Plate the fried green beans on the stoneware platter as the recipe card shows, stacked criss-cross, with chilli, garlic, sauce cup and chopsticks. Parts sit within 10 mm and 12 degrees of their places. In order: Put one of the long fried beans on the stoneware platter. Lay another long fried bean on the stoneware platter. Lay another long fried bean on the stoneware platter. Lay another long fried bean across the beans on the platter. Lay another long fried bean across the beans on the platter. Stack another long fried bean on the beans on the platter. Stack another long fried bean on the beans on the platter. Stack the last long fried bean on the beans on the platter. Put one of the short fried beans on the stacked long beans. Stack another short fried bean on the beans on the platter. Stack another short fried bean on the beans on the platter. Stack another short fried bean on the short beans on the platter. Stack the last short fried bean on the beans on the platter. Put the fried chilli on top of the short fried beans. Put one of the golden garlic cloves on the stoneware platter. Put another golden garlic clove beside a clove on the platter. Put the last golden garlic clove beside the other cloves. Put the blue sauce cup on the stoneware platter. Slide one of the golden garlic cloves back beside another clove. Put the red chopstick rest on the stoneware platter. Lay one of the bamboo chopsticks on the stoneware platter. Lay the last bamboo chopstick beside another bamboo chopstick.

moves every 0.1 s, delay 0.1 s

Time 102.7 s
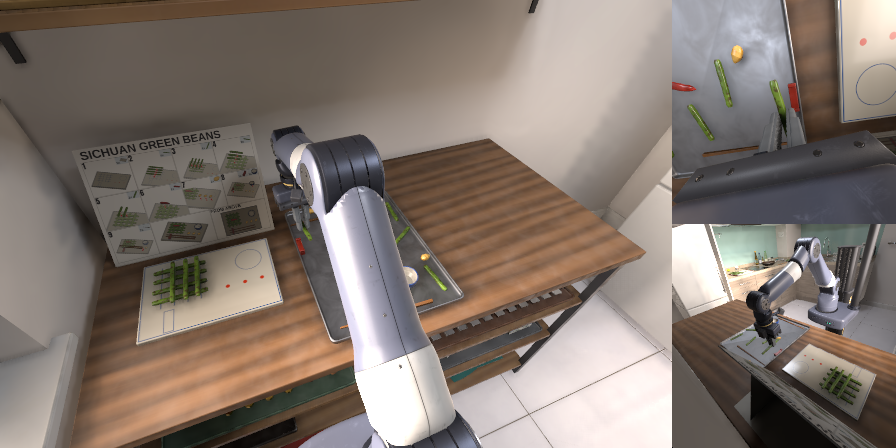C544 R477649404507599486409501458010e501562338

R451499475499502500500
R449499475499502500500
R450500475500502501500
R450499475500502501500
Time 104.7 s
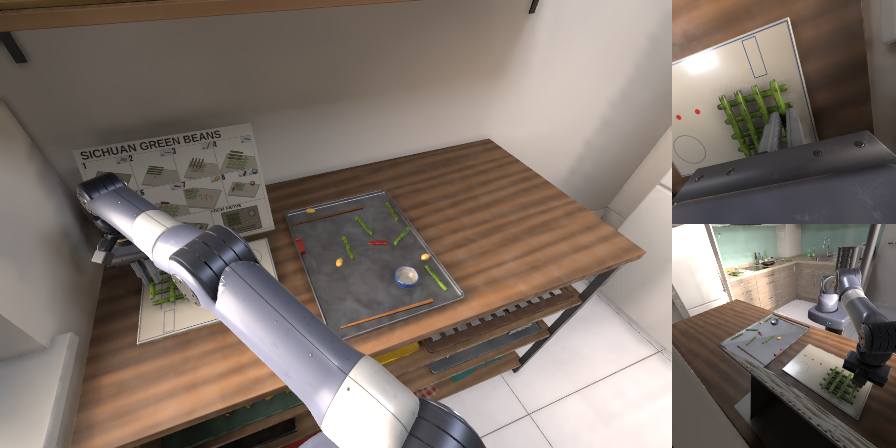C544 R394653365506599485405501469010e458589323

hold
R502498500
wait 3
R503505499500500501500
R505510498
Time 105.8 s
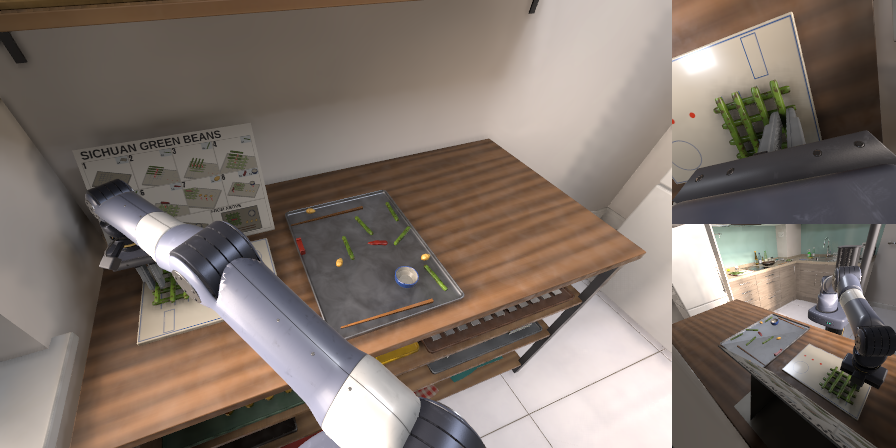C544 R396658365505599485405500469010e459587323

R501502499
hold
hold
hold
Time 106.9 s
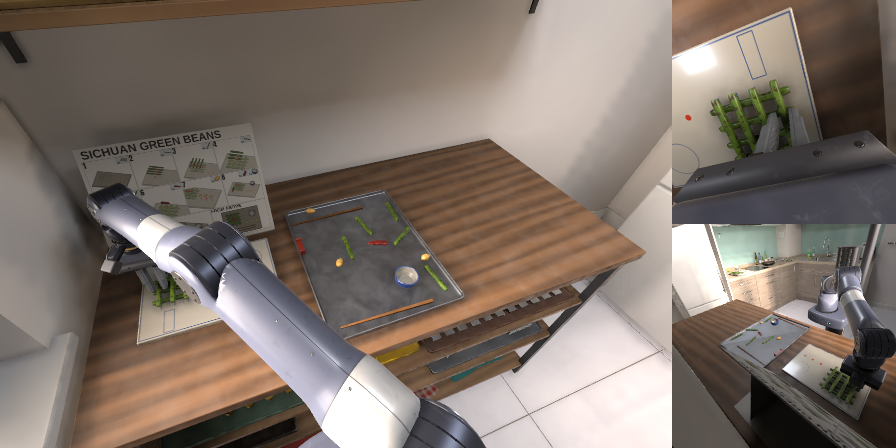C544 R396659365505599486405500469017e459587323

R503477503500500500506
R518478503500499501500
R535486502
R548490503501499501500
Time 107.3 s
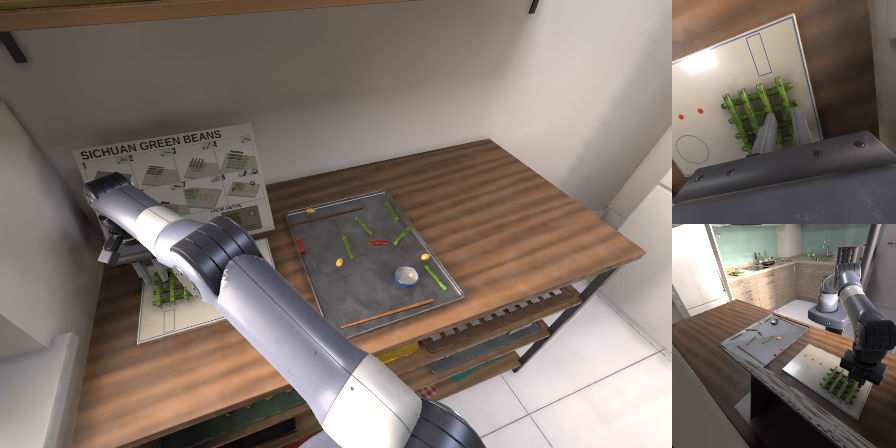C544 R399653366505599486405500469023e462582323

R555494503
R556497503501499500500
R556499503502499500500
R556499503502499500500
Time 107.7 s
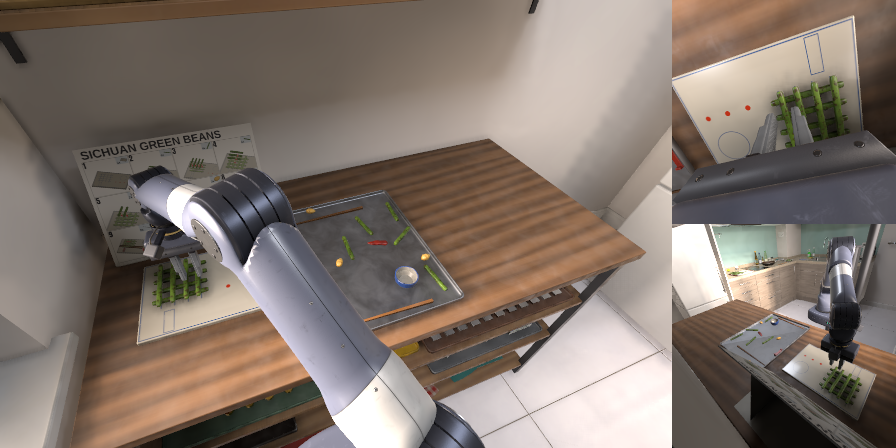C544 R420650368503599487405499468023e475562321

R557498503501499500500
R557498503501499500500
R555499503501499500500
R555499503501498500500
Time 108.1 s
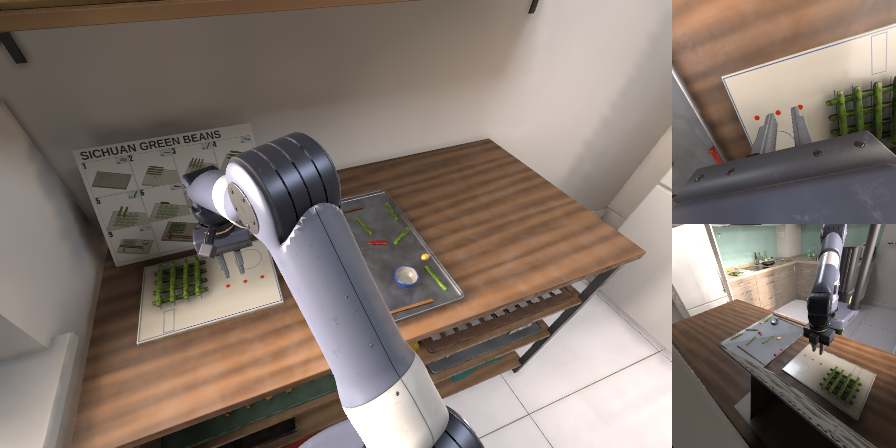C544 R445650369503599490406499466023e489550318

R555499503
R555499503501499500500
R555499503502499500500
R555499503502499500500
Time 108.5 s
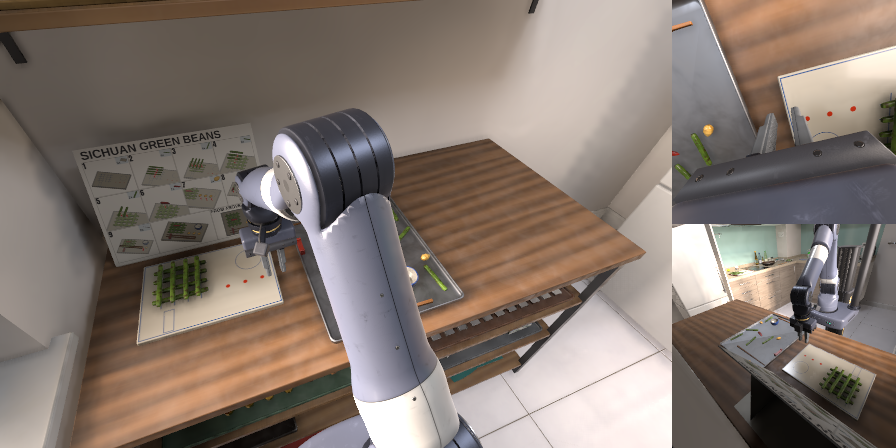C544 R469651370503600491407499464023e501543316

R556499503501499501500
R554500503501499501500
R556500503501499500500
R556500503501499500500
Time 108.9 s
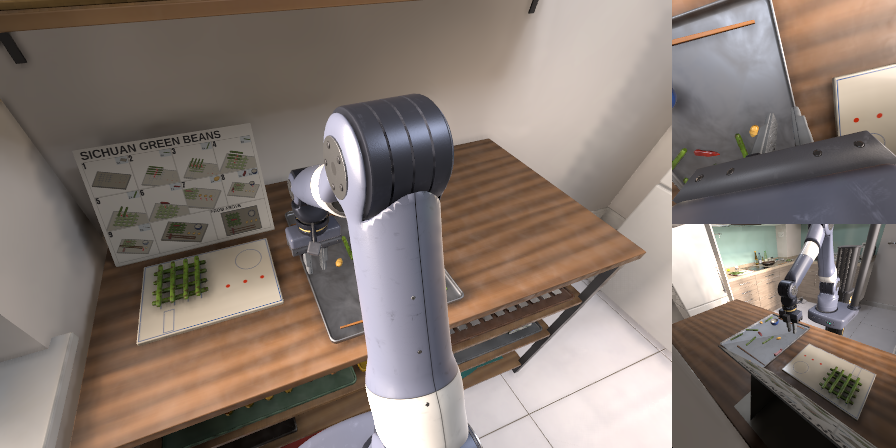C544 R492651371501600494407499463023e513538314

R554499504502499500500
R555499504
R556500503501499500500
R555500504501499500500
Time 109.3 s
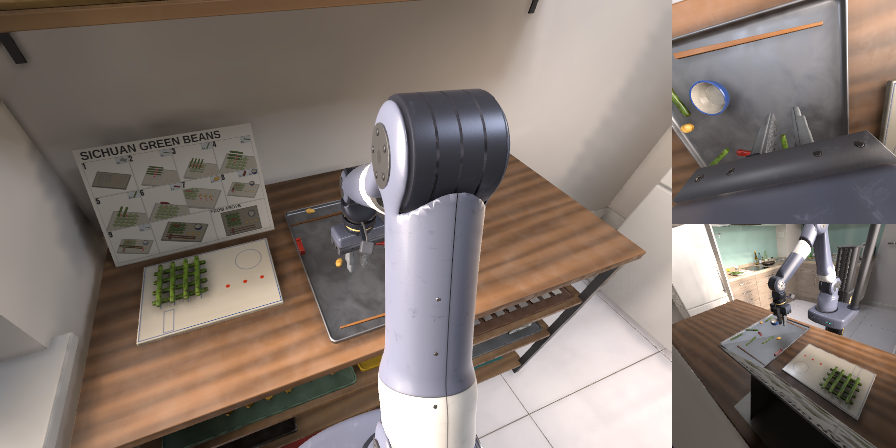C544 R516651373501600495408499462023e523536313

R554500504501499500500
R554500503502499500500
R554500503502499500500
R551502504501499500500
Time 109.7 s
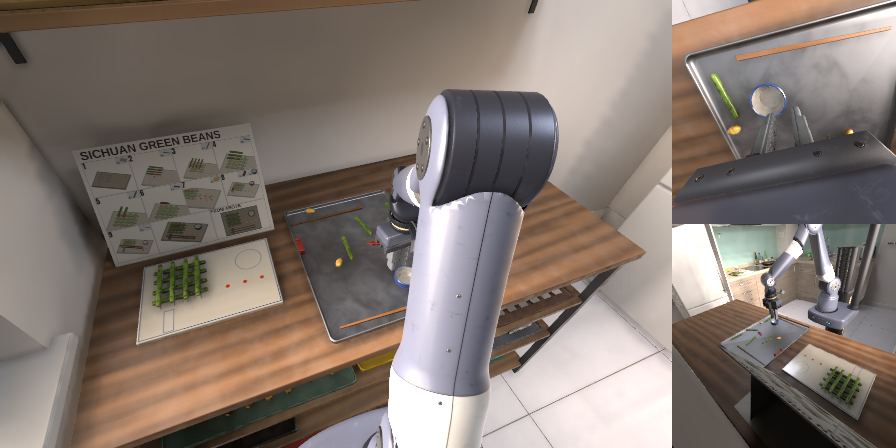C544 R541651374500600497408499460023e532537313

R546505503501499500500
R536508502501499500500
R525508501501499500500
R512505501
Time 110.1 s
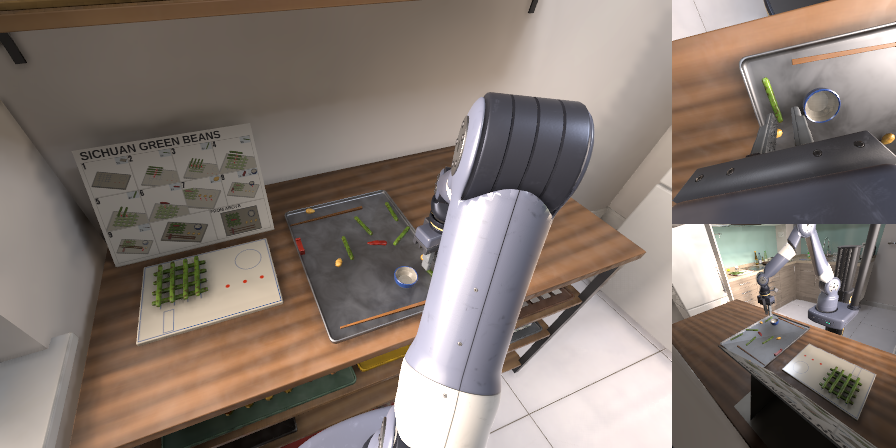C544 R560653375499600499409499459023e541539315

hold
R500500500
hold
hold
hold
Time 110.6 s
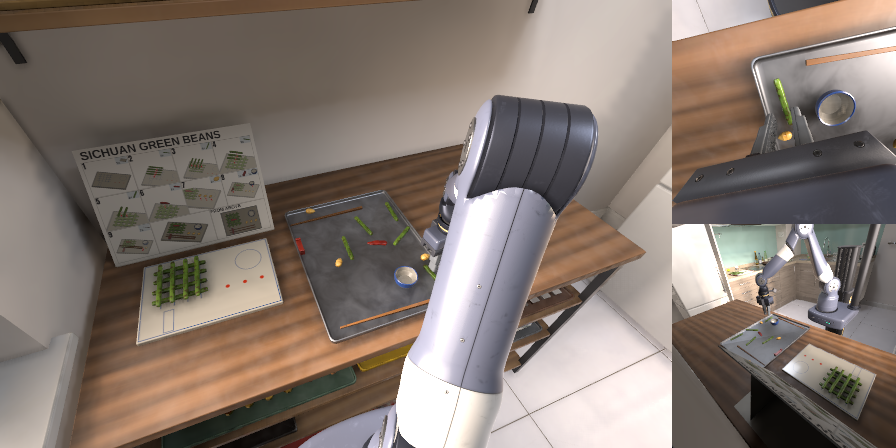C544 R564655375499600500409499458023e543540316

R498500499
hold
hold
hold
R500508497
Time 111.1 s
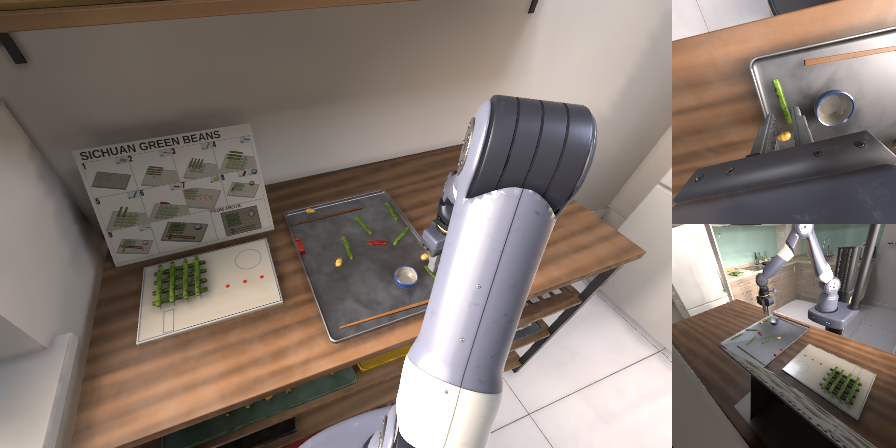C544 R563655375499600500409499458023e543540316

R500517496501500499500
R500521497
R500519498
R501513499
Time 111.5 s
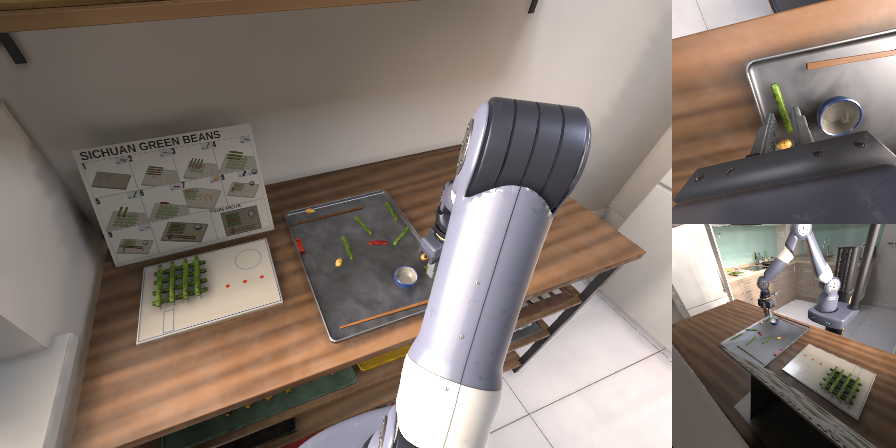C544 R563661374500600500409500458023e544542319

R500508499
R500503500
hold
hold
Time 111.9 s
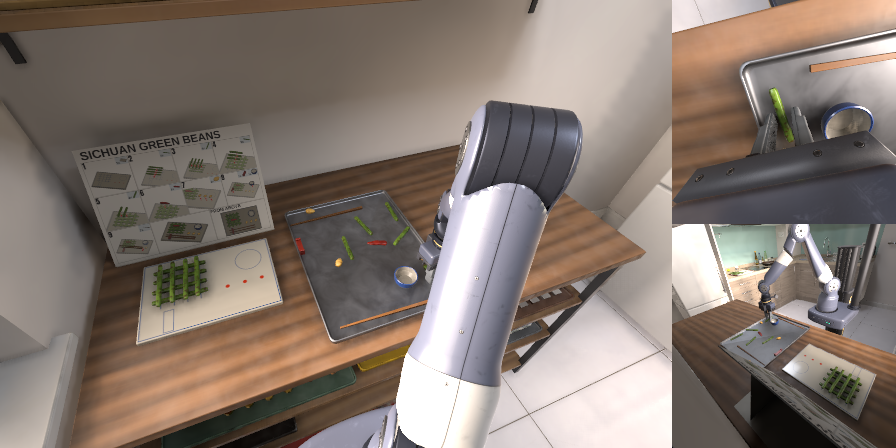C544 R563665374500600500409500458023e544543321

R500500499500500500494
hold
R500500499500500500494
hold
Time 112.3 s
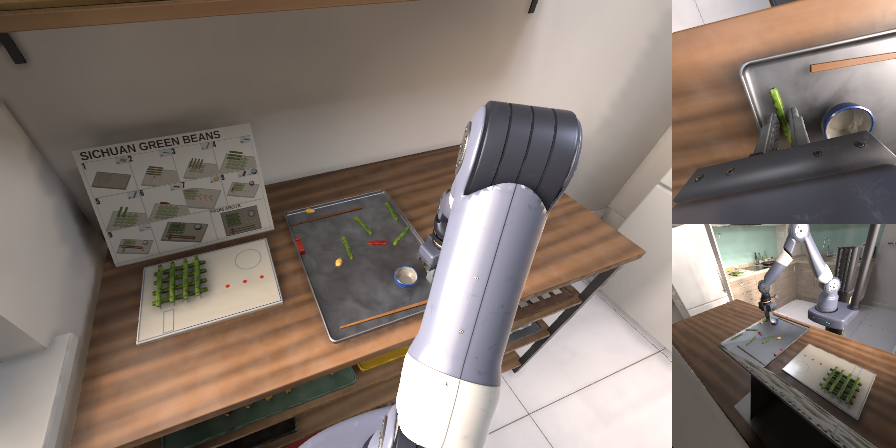C544 R563665374500600500409500458013e545544321

R500499500500500500496
hold
R500500499500500500497
R500500499
R500499499500500500497
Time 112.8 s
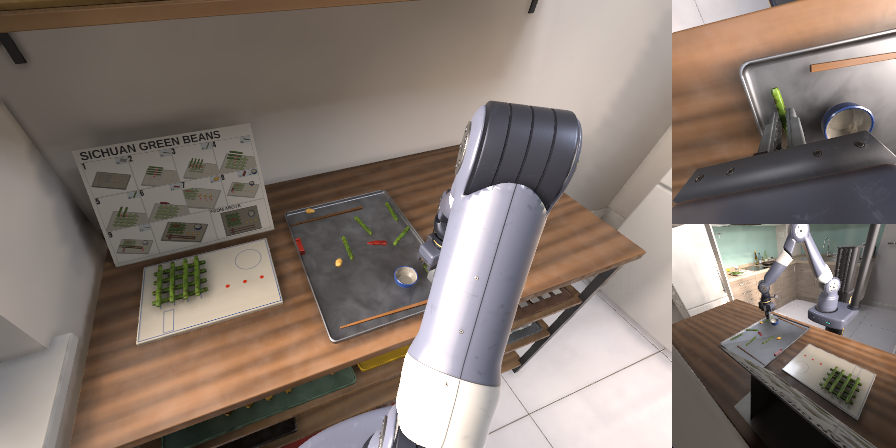C544 R563665374500600500409500458010e545544321

R500499500500500500497
R500500500500500500497
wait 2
R500488499
R498475499
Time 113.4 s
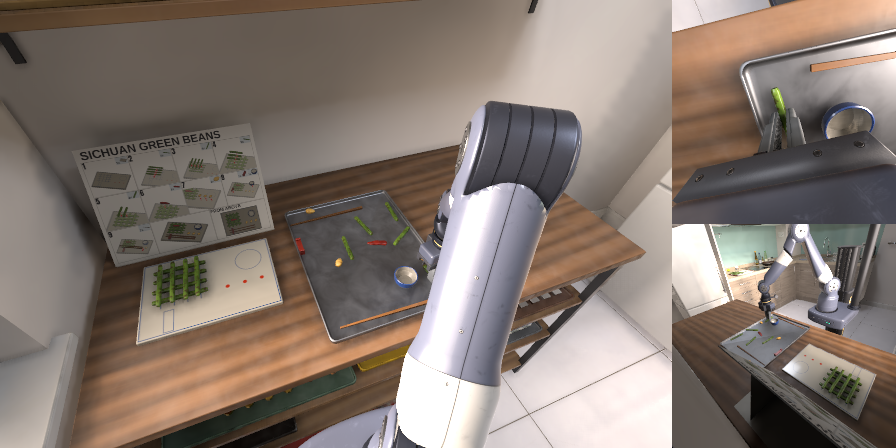C544 R563665374500600500409500458010e545544321

R490467499500496500500
R480465498500491500500
R466471497500488500500
R453479496500486500500
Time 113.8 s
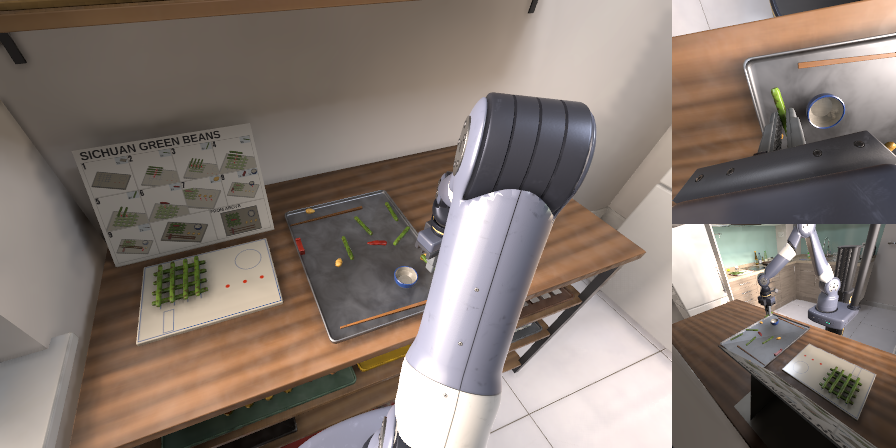C544 R559652374500600500412500452010e540538313

R446489496500486500500
R445496495500486501500
R445500495500486501500
R443500495500485501500
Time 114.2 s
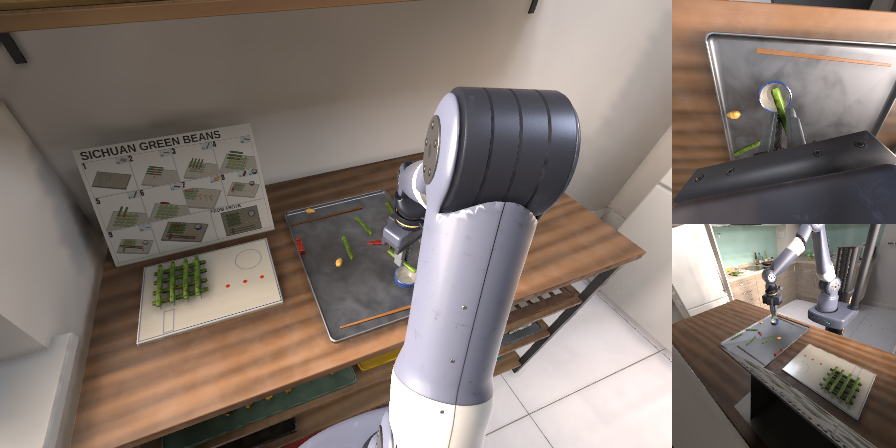C544 R537646372501600500424501435010e530534308

R443500496500486501500
R444500496500486500500
R444500495500485500500
R443500495500485501500
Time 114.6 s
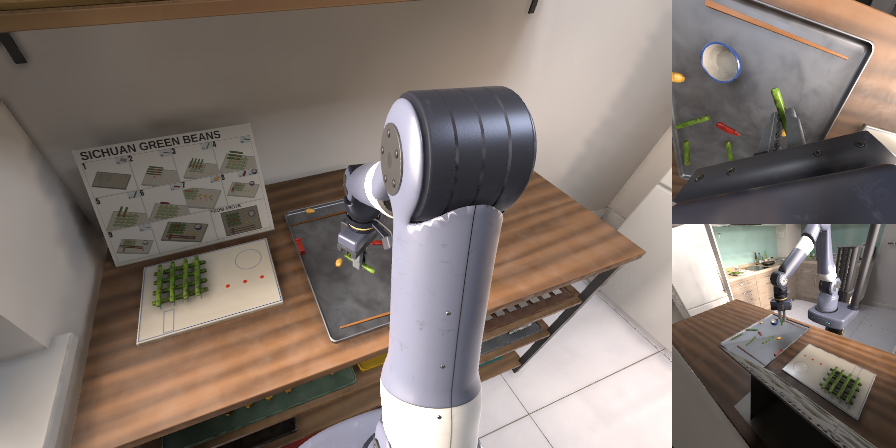C544 R512646371501600501440501420010e521534307

R444500496500486501500
R443500496500486501500
R444500496500486501500
R444500496500486501500
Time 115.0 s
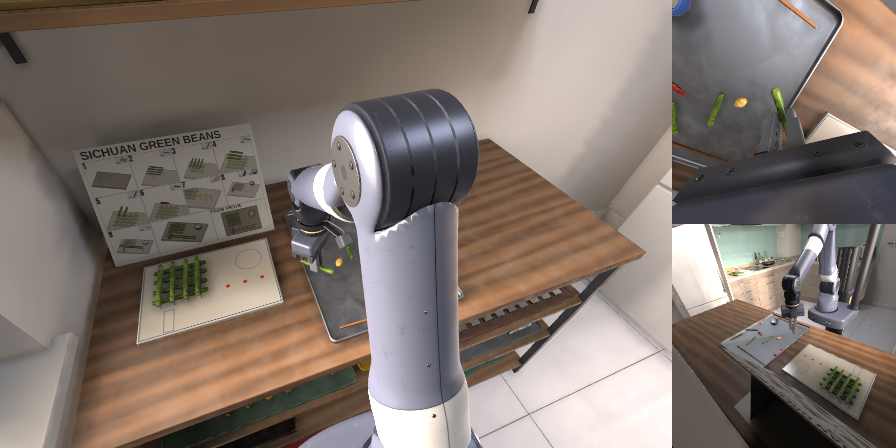C544 R487646369501600501459501409010e512536308

R445500496499486501500
R443500496500485501500
R444500495500486500500
R445500495500486500500
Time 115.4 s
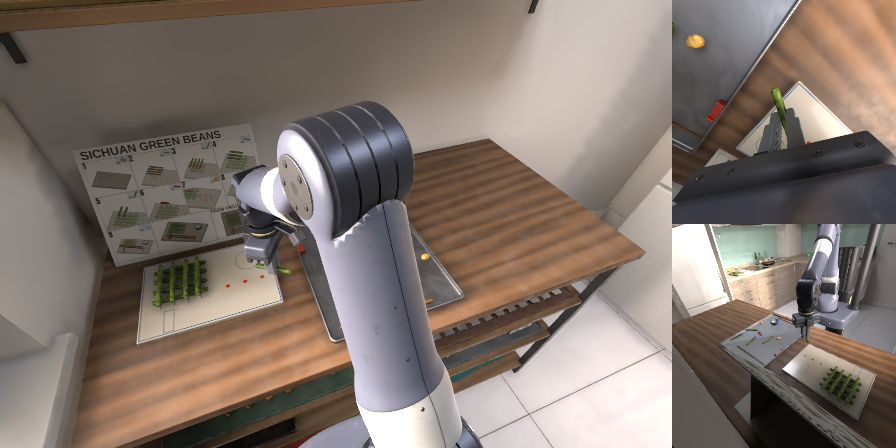C544 R462646368500600500480500402010e500540310

R445500496500486501500
R445500496500486501500
R444500496500486501500
R446500496500486501500
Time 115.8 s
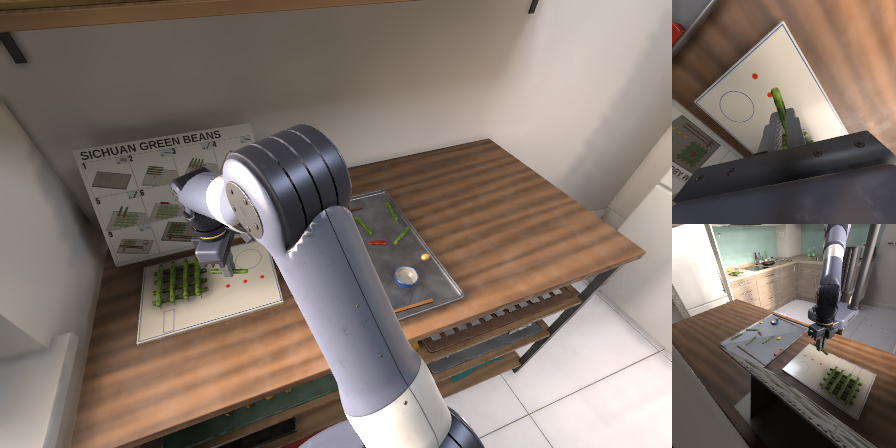C544 R437646366501600500501500400010e487547313

R449502495500486501500
R454504496500486501500
R464507497500488501500
R477508498500491501500
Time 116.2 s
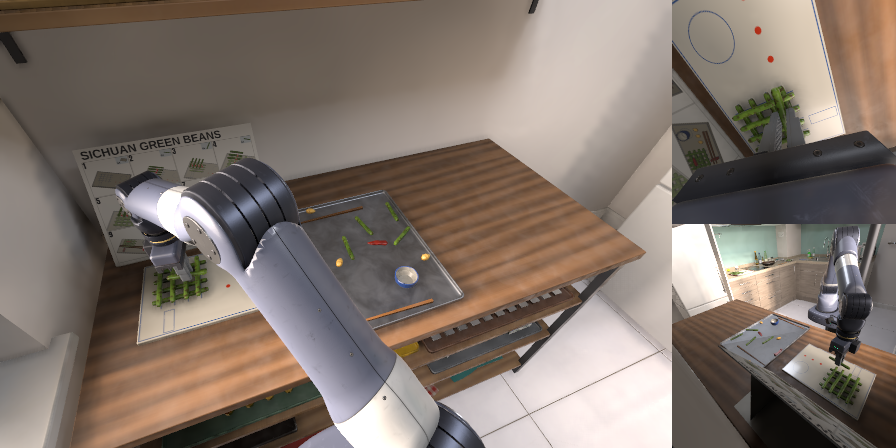C544 R414648365500600500523500403010e474558315

R489504499
R497501499
hold
hold
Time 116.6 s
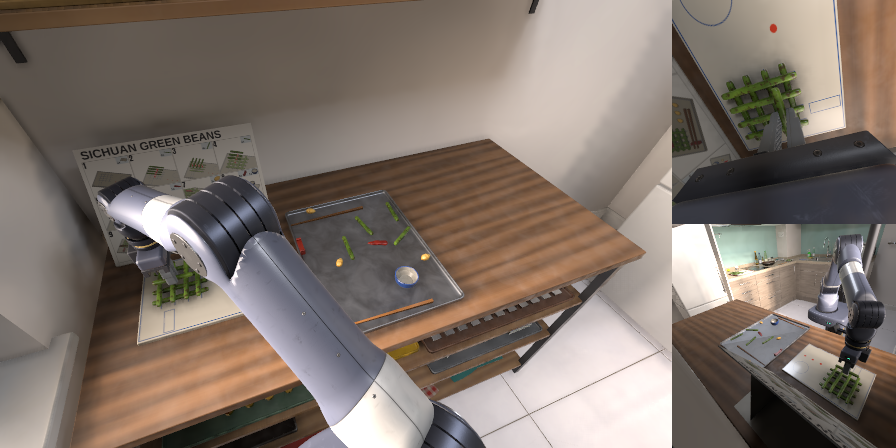C544 R407650365500600500531500405010e470563316

hold
hold
R502498500
hold
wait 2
